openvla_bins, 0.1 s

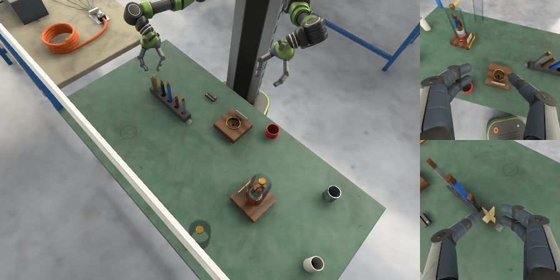R -268 -334 1208, -2 95 31, -100 -1 -2, 37, tips 0 -27 145, 12 27 146, -12 26 146. L 225 -243 1026, -46 86 23, -82 -51 27, 64, tips 0 41 145, 12 -40 146, -12 -40 146. Base. Camera 1039, 3 -51 -86

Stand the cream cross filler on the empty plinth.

128 128 128 128 128 128 74 128 128 128 128 128 128 128 128 128 128 128 128 128 128 128 129 128 128 128 128 128 128 128 128 128 128 128 128
